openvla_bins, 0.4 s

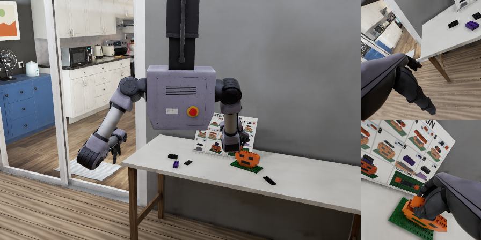R 384 173 2165, -2 96 29, 63 -21 75, 25, tips 15 26 124, 22 67 125, 5 67 125, -12 43 56, -28 40 51. L -368 216 1897, -2 95 30, 2 30 -95, 96, tips 15 12 123, 26 -105 124, 5 -106 125, -16 -106 122, -40 -102 103. Base. Camera 929, 2 -95 -30

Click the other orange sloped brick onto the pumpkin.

129 142 133 131 126 129 29 128 128 128 128 128 128 128 128 128 128 128 128 128 128 128 128 128 128 128 128 128 255 128 128 128 128 128 128 128 128 128 128 128 128 128 128 128 128 128 128
